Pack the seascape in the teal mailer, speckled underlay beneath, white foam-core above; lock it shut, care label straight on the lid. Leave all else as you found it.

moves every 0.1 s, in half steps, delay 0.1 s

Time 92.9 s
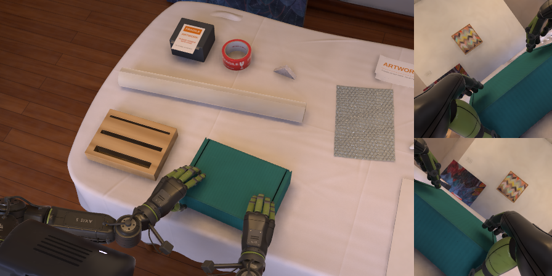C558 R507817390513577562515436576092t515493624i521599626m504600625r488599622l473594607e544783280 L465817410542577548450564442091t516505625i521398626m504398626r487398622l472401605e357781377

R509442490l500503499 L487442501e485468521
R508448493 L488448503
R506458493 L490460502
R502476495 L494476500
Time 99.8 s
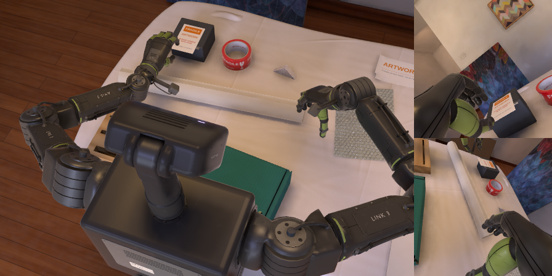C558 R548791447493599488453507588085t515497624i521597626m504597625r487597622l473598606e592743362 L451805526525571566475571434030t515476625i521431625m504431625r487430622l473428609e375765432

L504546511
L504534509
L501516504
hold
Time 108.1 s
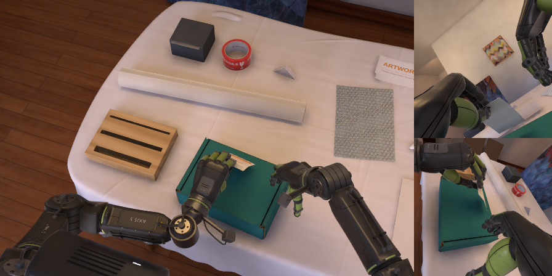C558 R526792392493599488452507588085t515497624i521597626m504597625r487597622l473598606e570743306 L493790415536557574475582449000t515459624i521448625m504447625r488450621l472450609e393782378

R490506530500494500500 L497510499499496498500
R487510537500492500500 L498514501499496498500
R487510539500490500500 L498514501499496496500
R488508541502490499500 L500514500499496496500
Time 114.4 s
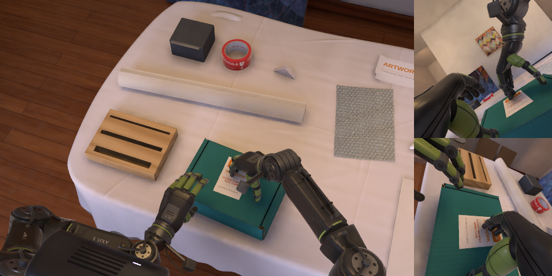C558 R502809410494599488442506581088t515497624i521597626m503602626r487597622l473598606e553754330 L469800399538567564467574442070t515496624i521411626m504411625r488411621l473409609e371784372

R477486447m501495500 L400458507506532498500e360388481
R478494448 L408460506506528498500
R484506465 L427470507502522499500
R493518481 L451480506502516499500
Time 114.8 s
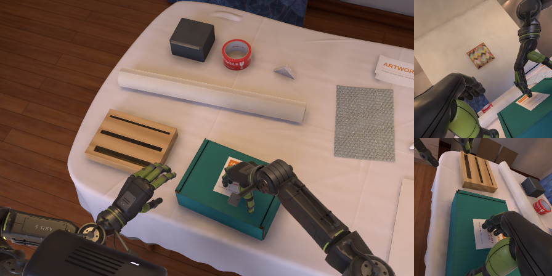C558 R497807400495599488442507581086t515497624i521597626m503598626r487597622l473598606e558752325 L449791401552564556456577453070t514496624i521411626m504410625r488411621l473409609e341761368

R499524492 L475490503
R501524497e497508499 L492496501501502502500
R501514497e499500503
R502504495 L502498499500500500500
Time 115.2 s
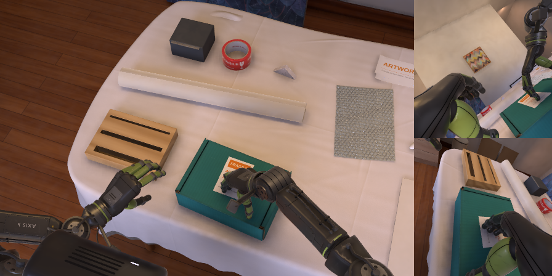C558 R496811399494599488442506581085t515497624i521597626m504596625r487597622l473598606e558754324 L444789401555564553453577456070t514496624i521411626m504410625r488411621l473409609e334753364

R502486493
R503464492
R508442486504502500500
R515438473510506503500
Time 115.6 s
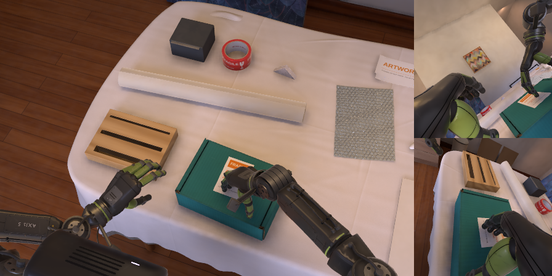C558 R497807398494599488442507581086t515497624i521597626m504598626r487597622l473598606e559752323 L444789402555564553454577455070t514496624i521411626m504410625r488411621l473409609e334753364

R526450456517510504500
R536464443524514506500
R540470437529518508500
R540472437529518508500
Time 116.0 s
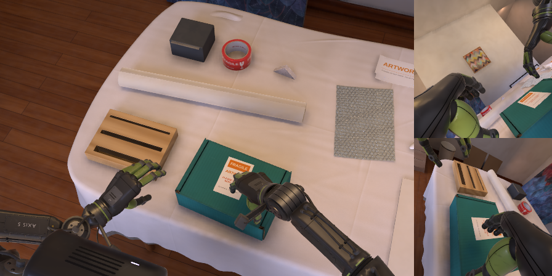C558 R503797389491599504449492586086t515497624i521597626m504597626r487597622l473598606e568749310 L444789401556564553454577456070t514496624i521411626m504410625r488411621l473409609e334753364

R538474438528516506500 L499498498
R536474439526516507500
R535474441526516507500
R531476447524514508500
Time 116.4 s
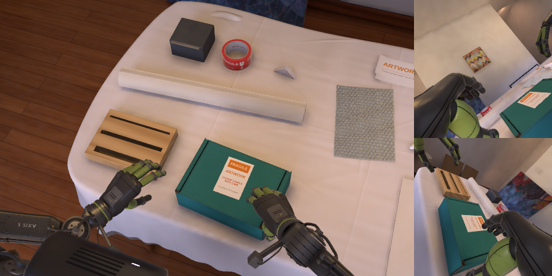C558 R511791377487596526462471588086t515497624i521597626m504597626r487597622l473598606e574747286 L444789401555564553454577456070t514496624i521411626m504410625r488411621l473409609e334753364

R524482456519512505500
R516488470514508503500
R508494486
R502498495
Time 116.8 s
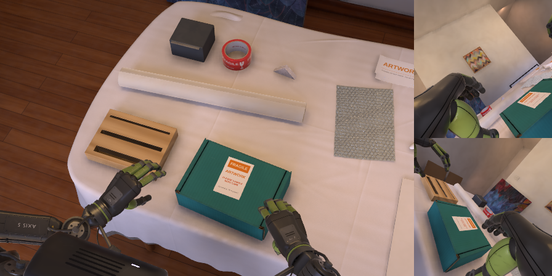C558 R516788369486591540470458586086t515497624i521597626m504597626r487597622l473598606e575743269 L444789401555564553454577456070t514496624i521411626m504410625r488411621l473409609e334753364

hold
R500500500
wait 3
L501498497
hold
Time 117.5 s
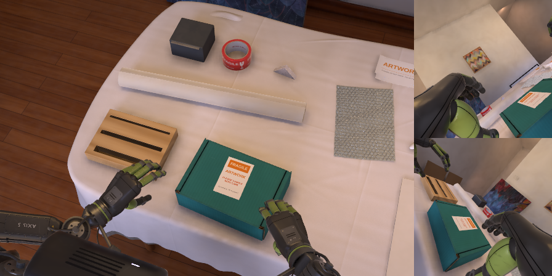C558 R516788369486591540470458586086t515497624i521597626m504597626r487597622l473598606e575743268 L444789401555564553454577456070t514496624i521411626m504410625r488411621l473409609e334753364

hold
hold
hold
hold
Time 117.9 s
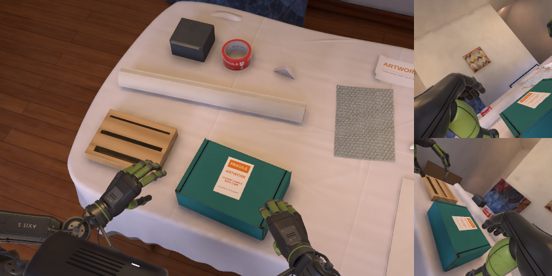C558 R516788369486591540470458586086t515497624i521597626m504597626r487597622l473598606e575743268 L444789401555564553454577456070t514496624i521411626m504410625r488411621l473409609e334753364

hold
hold
hold
hold
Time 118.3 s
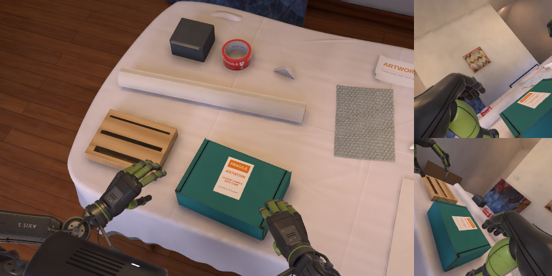C558 R516788369486591540470458586086t515497624i521597626m504597626r487597622l473598606e575743268 L444789401555564553454577456070t514496624i521411626m504410625r488411621l473409609e334753364

done
